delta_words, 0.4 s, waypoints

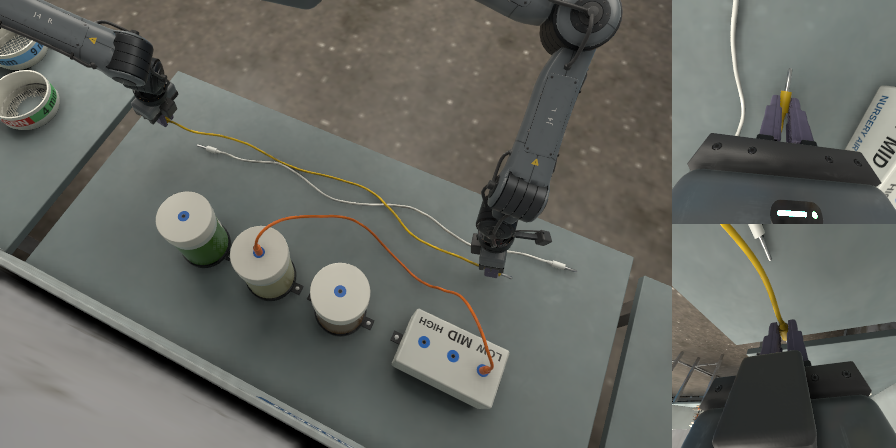R -434 896 670, -17 96 20, -52 8 -85, 13. L 341 953 296, 22 96 -19, -31 -11 -94, 13. Base. Camera 998, -1 92 39, 100 1 0

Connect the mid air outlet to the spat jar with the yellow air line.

R right 68 up 116 near 73 tipnear 3 cw 5 tipright 18 close 13 L left 15 up 49 near 20 tipnear 4 ccw 10 tipleft 17 close 13 B500500500
